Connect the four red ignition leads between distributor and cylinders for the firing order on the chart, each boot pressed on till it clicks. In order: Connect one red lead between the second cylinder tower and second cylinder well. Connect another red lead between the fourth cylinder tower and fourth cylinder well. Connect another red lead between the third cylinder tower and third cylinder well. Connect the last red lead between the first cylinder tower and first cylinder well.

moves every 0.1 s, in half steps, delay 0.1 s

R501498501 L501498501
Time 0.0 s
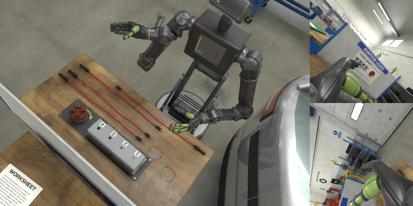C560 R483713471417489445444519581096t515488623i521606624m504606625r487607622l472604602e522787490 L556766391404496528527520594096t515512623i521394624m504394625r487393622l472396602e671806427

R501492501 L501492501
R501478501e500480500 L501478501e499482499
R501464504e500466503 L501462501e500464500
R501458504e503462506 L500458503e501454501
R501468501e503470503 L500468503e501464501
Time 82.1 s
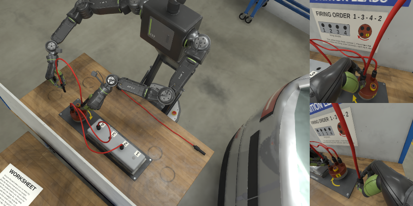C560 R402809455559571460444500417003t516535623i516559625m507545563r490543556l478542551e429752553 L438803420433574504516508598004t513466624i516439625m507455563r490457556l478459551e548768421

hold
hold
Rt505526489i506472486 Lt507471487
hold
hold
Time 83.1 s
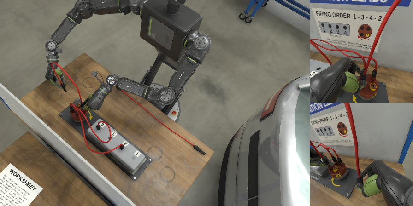C560 R402809455559571460444500417003t518534623i516559625m507545563r490543556l478542551e429752553 L438803420433574504516508598004t514466624i516439625m507455563r490457556l478459551e548768421

hold
Rt502527489
hold
L503498500501500501500
L503498497509500502500
L504496496516500503500
hold
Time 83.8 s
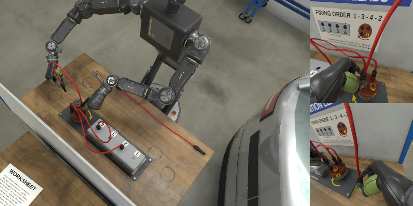C560 R402809455559571460444500417003t517534623i516559625m507545563r490543556l478542551e429752553 L437803420432573508516504599004t514466624i516439625m507455563r490457556l478459551e549768421

L503498500504502501500
hold
Rt501526489i506472486 Lt507471487
hold
hold
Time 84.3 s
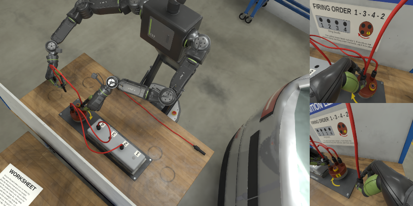C560 R402809455559571460444500417003t517534623i516559625m507545563r490543556l478542551e429752553 L437803420432572511516501599004t516466624i516439625m507455563r490457556l478459551e549769420

hold
hold
hold
hold
hold
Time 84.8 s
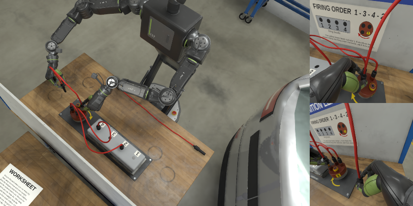C560 R402809455559571460444500417003t517534623i516559625m507545563r490543556l478542551e429752553 L437803420432572511516501599004t518466624i516439625m507455563r490457556l478459551e549769420

hold
Lt502471487i506530485
hold
hold
L504498498
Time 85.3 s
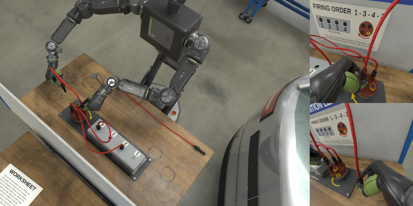C560 R402809455559571460444500417003t517534623i516559625m507545563r490543556l478542551e429752553 L437803420432572511516501599004t517466624i515439625m507455563r490457556l478459551e549768420

L505500497
L507504498
L506504500496500499500
L503506503491500498500
L502506504491500498500
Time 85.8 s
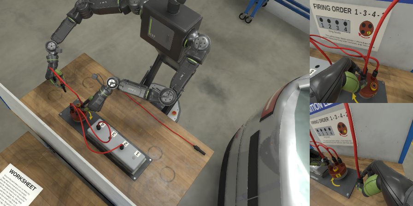C560 R402809455559571460444500417003t517534623i516559625m507545563r490543556l478542551e429752553 L438805420432573509517504599004t518466624i515439625m507455563r490457556l478459551e549769421

L502508504493500496500
L503506503t501471487
L501504501
hold
hold
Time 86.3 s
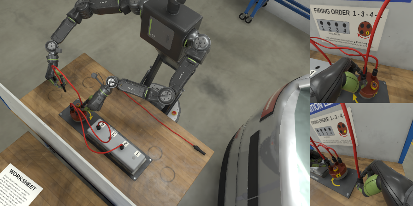C560 R402809455559571460444500417003t517534623i516559625m507545563r490543556l478542551e429752553 L438806420434574506517507598004t517466624i515439625m507455563r490457556l478459551e548769422

hold
hold
Rt501526488
hold
hold
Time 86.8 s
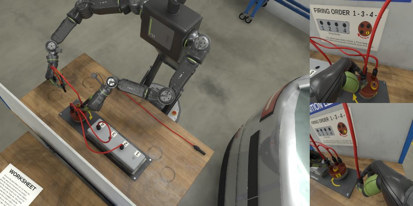C560 R402809455559571460444500417003t516534623i516559625m507545563r490543556l478542551e429752553 L438806420434574506517507598004t517466624i515439625m507455563r490457556l478459551e548769422

L504506501t500471487i506531484
L504510501
L504516501
L503520503499500499500
L504524501
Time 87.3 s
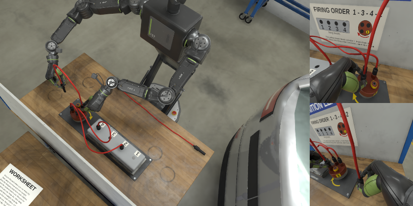C560 R402808455559571460444500417003t515534623i516559625m507545563r490543556l478542551e429752553 L437807420433574506517508598004t517466624i516439625m507455563r490457556l478459551e548770422

L504528501
L506534503e498506509
L504536504
Lt501471487i505530486
L503530503
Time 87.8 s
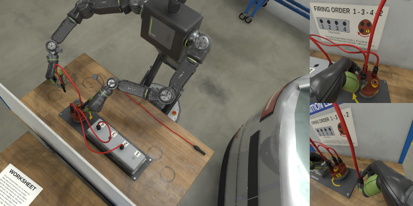C560 R403808455559571460444500417003t515534623i516559625m507545563r490543556l478542551e429752552 L438809421432574505517509598003t518465623i516438625m507455563r490457556l478459551e548771423

L504530501
hold
L504528501
L504524501
L504514501
L503502500503498497500
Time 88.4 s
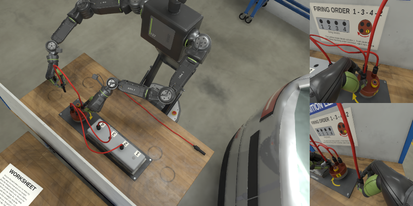C560 R402808455559571460444500417003t515534623i516559625m507545563r490543556l478542551e429752552 L438809420433574505517509598003t518465623i516438625m507455563r490457556l478459551e548771423

L504496498
L504490498
hold
hold
Lt502477491i504523491
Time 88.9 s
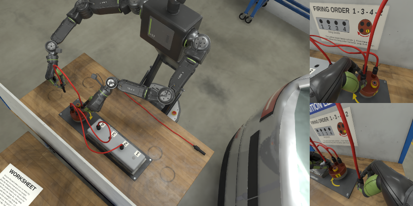C560 R402809455559571460444500417003t515534623i516559625m507545563r490543556l478542551e429752553 L437808420434575506516507598004t516466624i515439625m507455563r490457556l478459551e548770423

Lt501492498i502508498
Lt500501500i500499500
Lt500503500i500497500
Lt500504500i499495500
Lt500508500i500492500m500502503r500502504l500501503
Li500495500m500501507r500501503
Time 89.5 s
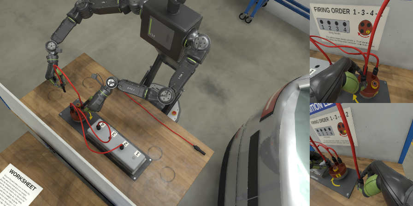C560 R402808455559571460444500417003t515534623i516559625m507545563r490543556l478542551e429752553 L438807420434575505516507598013t516472624i515433626m507456564r490457556l478459551e548770423

Lt499504500i500498500m500499507r500502507l501502506
R504494501 L504498501m500500506r500501504l501501503
R513486504500504500500 L513490501m500500502r500500504
R526472507499510501500 L524480500m499500502r500500502l500500502
R547452513499516501500t504526489 L547462504m499500502r500500502e531488471
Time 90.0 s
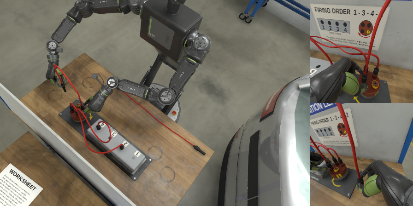C560 R404806455557571458441500419003t515534623i516559625m507545563r490543556l478542551e428750557 L440806420434575505516507598018t515476624i515430626m507456571r490459563l479461556e550770421

R563434516500518500500 L569448510r500500502e545486462
R569432513500516500500 L577452513500502500500m500500502r500500502l500500502e552490463
R567442506500514500500 L573462514500504500500r500501501
R561450501499512499500 L566468513503504500500r500501501
R555464493499510499500 L554478505503504500500
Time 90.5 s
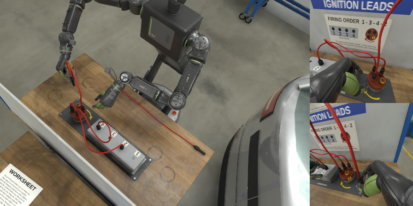C560 R420792458550571450430499429003t516534623i516559625m507545563r490543556l478542551e428734569 L458795423433574507518507598018t515476624i515430626m506457574r490460566l478461559e564768412

R552480484500508497500 L544488496500504500500
R550486480500506497500 L538492494500504500500l501500500
R550486480501506499500 L538492494501504501500e537490485
R555488474501510499500e499534486 L545494486501506501500e549486482
R570492455501514499500 L559496467503508500500e572482479
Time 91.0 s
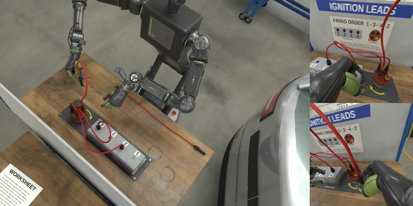C560 R432788452546571447424500435003t516534623i516559625m507545563r490543556l478542551e428734567 L468793421434574510522506597018t515476624i515430626m506456574r490460566l479461559e575766408

R583498437500520500500 L571498451503508500500e591478479
R588496428499522501500 L573498442501508501500e595472483
R588496431499522499500 L572500443501510501500e594466488
R587496433499520499500 L571498445501510501500
R587496436500520500500 L569496446501508501500
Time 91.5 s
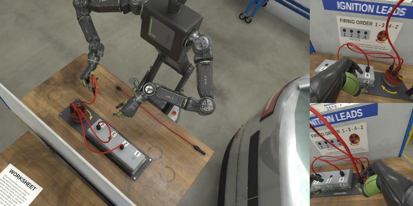C560 R454788434535571439413500450003t516534623i516559625m507545563r490543556l478542551e427748545 L487793407434574517530505595018t515476624i515430626m506456574r490460566l479461559e600758404

R588498434500522500500e528544375 L571498445504508501500
R587498433500522500500e539536372 L571498445504508501500
R587500433500522500500e552532372 L571498445501508501500
R587500433500520500500e565528376 L571498445501510501500
R587500433500520500500e577524381 L571498445501510501500
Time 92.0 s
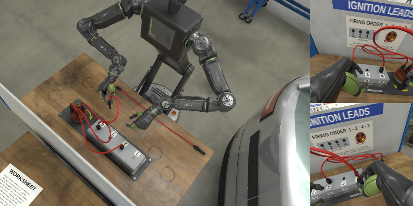C560 R476788415523571433405500468003t516534623i516559625m507545563r490543556l478542551e439758512 L505793392435572524537502593018t515476624i515430626m506456574r490460566l479461559e622748407

R575500431500520500500e583516392 L568502445501508501500
R554500425500520500500e581506406 L565512445503508500500
R526502426500520500500e571500427 L558518447503508500500
R497506441500516500500e548498455 L540522458500506500500
R478506456500512500500e528494474 L527522470500504500500
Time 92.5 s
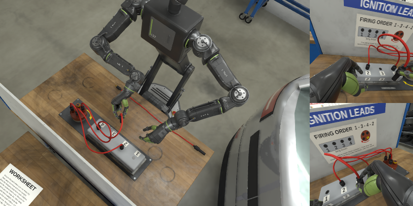C560 R487789395510571430401500485003t516534623i516559625m507545563r490543556l478542551e458760490 L521797377437571530543501590018t515476624i515430626m506456574r490460566l479461559e630739410

R469506462499510499500 L518526476500504500500
R470508462499510499500 L518528476500504500500
R474516463500510500500e527496479 L518530476500504500500
R472524465500512500500e528492477 L517534475500506500500
R476522470500510500500e527492479 L514532478e496550507
